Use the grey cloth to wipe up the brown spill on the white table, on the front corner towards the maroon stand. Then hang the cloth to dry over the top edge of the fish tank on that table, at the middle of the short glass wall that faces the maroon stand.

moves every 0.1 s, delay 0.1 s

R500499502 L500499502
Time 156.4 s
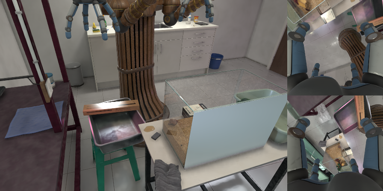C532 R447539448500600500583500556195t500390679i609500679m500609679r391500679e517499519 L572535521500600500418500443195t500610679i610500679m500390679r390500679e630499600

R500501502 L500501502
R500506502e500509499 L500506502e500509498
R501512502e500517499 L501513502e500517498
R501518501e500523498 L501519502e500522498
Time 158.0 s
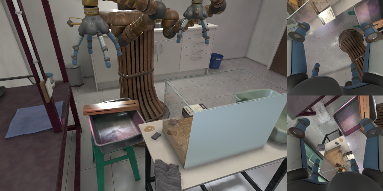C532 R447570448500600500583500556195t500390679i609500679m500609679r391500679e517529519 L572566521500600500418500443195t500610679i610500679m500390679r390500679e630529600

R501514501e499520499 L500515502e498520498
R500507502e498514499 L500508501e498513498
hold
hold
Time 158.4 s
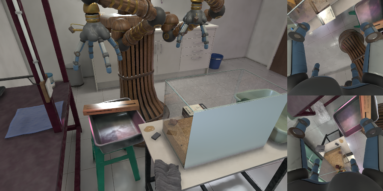C532 R447574448500600500583500556195t500390679i609500679m500609679r391500679e517534519 L572570520500600500418500443195t500610679i610500679m500390679r390500679e630534600

R500499502
L501500502
hold
R502501500t500505500i495500500m500495500r505500500 L504500504
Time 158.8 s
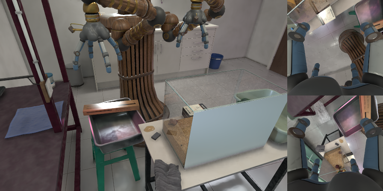C532 R447574448500600500583500556195t500390679i609500679m500609679r391500679e517534519 L572570521500600500418500443195t500610679i610500679m500390679r390500679e630534600

R504503498t500511500i489500500m500489500r511500500 L510500507
R509508495499500499500t500511500i489500500m500489500r511500500 L519499512
R514514490499500498500t500509500i489500500m500489500r511500500 L527499516
R520520485499500497500t500506500i489500500m500489500r511500500 L533500519
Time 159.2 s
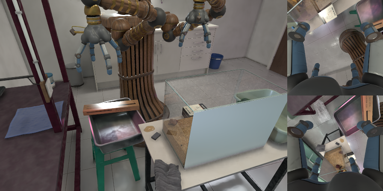C532 R451578445501600500583499556174t500403679i597500679m500597679r403500679e518536519 L580570525500600500417500444195t500610679i610500679m500390679r390500679e635535606

R526526480499500496500t500505500i489500500m500489500r511500500 L537500521
R529530477499500496500t500506500i489500500m500489500r511500500 L538500522
R530532476498500496500t500507500i489500500m500489500r511500500 L539500522
R530532475498500496500t500508500i489500500m500489500r511500500 L539499522
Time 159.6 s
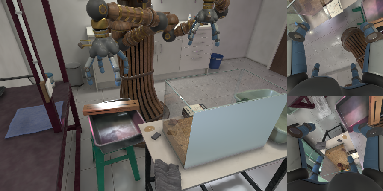C532 R463591435507600499583495556153t500411679i583500679m500583679r417500679e520543516 L596570534500600500417500444195t500610679i610500679m500390679r390500679e644538618

R531533475498500495500t500508500i489500500m500489500r511500500 L539499523
R531533475498500495500t500509500i489500500m500489500r511500500 L537500522
R530533475498501495500t500509500i489500500m500489500r511500500 L534500520
R530532475497501495500t500509500i488500500m500488500r512500500 L527499516
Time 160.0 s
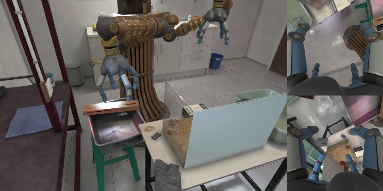C532 R477606424514599498582490556128t500422679i570500679m500570679r430500679e522550513 L613570543500600500417499444195t500610679i610500679m500390679r390500679e651541630

R530533475497500495500t500509500i488500500m500488500r512500500 L520499512
R530533474498500496500t500509500i488500500m500488500r512500500 L512500508
R530533474498500496500t500511500i489500500m500489500r511500500 L505500504
R530533474498500495500t500512500i494500500m500494500r506500500
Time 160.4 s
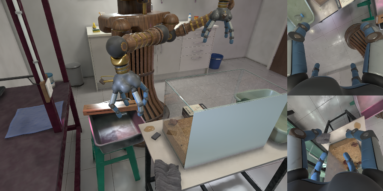C532 R489619413519598496582486556106t500432679i558500679m500558679r442500679e522556510 L619570546500600500417500444195t500610679i610500679m500390679r390500679e653542635

R529533474497501495500t500512500i496500500m500496500r504500500
R529532474497501495500t500501499i497500499m500497499r503500499
R531532474497500495500t500508498i486500496m500486496r514500496
R530533474498500495500t500503500i499500500m500499500r501500500
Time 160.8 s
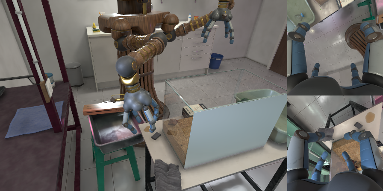C532 R505636400526596494581482556087t500442678i549500678m500549678r451500678e518567504 L619570546500600500418500443195t500610679i610500679m500390679r390500679e653542635

R530533475498500495500t500504501
R529533475497501495500t500502501
R529534476497501495500
R526535481498500496500
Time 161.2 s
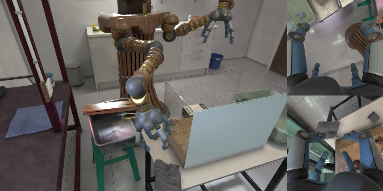C532 R518651389532594492580477556083t500448679i551500679m500551679r449500679e512578498 L619570546500600500417500443195t500610679i610500679m500390679r390500679e653542635

R521537486i501500500m500501500r499500500
R516536491
R512532495498501499500
R509524497
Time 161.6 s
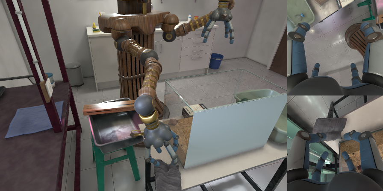C532 R526665385534594492579476556083t500448679i551500679m500551679r449500679e507586495 L619570546500600500418500443195t500610679i610500679m500390679r390500679e653542635

R505515499
R502507500
hold
R500500502
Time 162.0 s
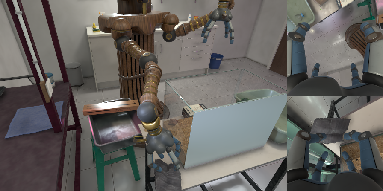C532 R528672384534593491579476556084t500448679i552500679m500552679r448500679e506591494 L619570546500600500418500443195t500610679i610500679m500390679r390500679e653542635

hold
hold
hold
R499498502
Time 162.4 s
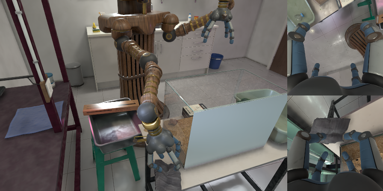C532 R528672384534593491579476556084t500448679i552500679m500552679r448500679e506591494 L619570546500600500418500443195t500610679i610500679m500390679r390500679e653542635

R498497503 L499499502
hold
hold
L499499501
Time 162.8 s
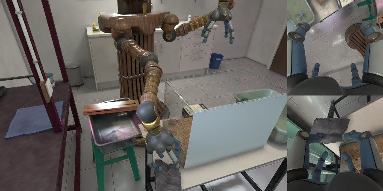C532 R528671384535593491579476556084t500448679i552500679m500552679r448500679e507591495 L619570546500600500418500443195t500610679i610500679m500390679r390500679e653542635

hold
Rt500503500i497500500m500497500r503500500
R500502501t500506500i495500500m500495500r505500500
R501506502i495500500m500495500r505500500
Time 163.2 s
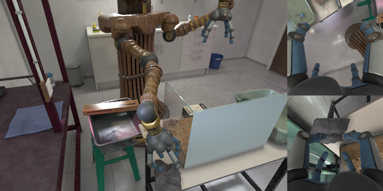C532 R528672384534593491579476556079t500451679i549500679m500549679r451500679e507591495 L619570546500600500418500443195t500610679i610500679m500390679r390500679e653542635

R501512502t500506500i495500500m500495500r505500500
R502517501t500506500i495500500m500495500r505500500
R502520501t500506500i495500500m500495500r505500500
R503520502t500506500i495500500m500495500r505500500
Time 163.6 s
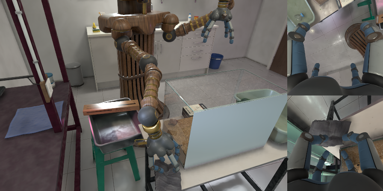C532 R529679384534593491579476556065t500459679i543500679m500543679r457500679e505595494 L619570546500600500418500443195t500610679i610500679m500390679r390500679e653542635

R503515502t500506500i495500500m500495500r505500500
R502509502t500506500i495500500m500495500r505500500
R500504502t500506500i495500500m500495500r505500500
R499502502t500506500i496500500m500494500r506500500
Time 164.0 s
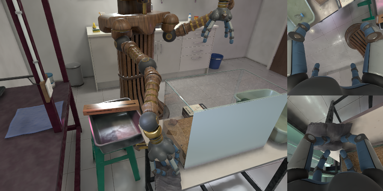C532 R530684384534593491579476556052t500466679i536501678m500538679r462500679e504598494 L619570546500600500418500443195t500610679i610500679m500390679r390500679e653542635

Rt500506500i496499501m500494500r506500500
Rt500505500i496499501m500494500r506500500
R500501501t500505500i496499501m500494500r506500500
Rt500505500i496499501m500494500r506500500
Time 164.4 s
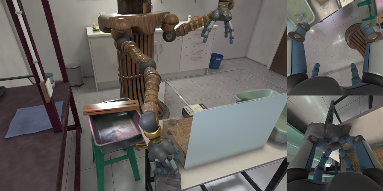C532 R530684384534593491579476556038t500473679i530501678m500531679r469500679e504599494 L619570546500600500418500443195t500610679i610500679m500390679r390500679e653542635

R499501502t500505500i496499501m500494500r506500500
R499501502t500505500i496499501m500494500r506500500
Rt500505500i496499501m500494500r506500500
R499501502t500505500i496499500m500494499r506500499
